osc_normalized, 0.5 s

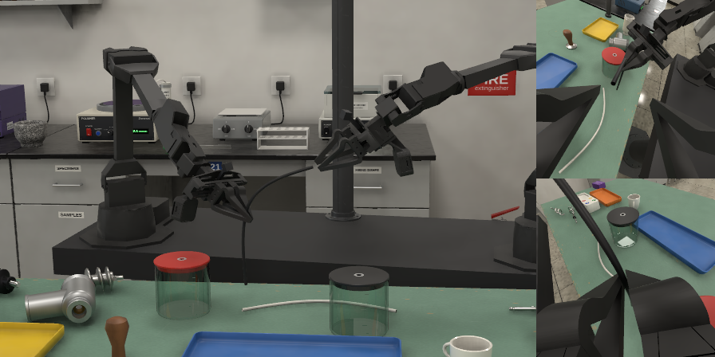R 390 -81 982, 35 73 -58, 93 -34 13, 3. L 340 56 1079, 23 -78 -59, -95 -30 1, 60. Camera 1919 360 1391, -95 -25 -21, -25 97 -2

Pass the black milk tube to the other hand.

[0.159, -0.173, 0.400, -0.026, -0.005, -0.077, 1.00, -0.009, 0.010, -0.006, -0.008, 0.013, 0.005, -0.82]
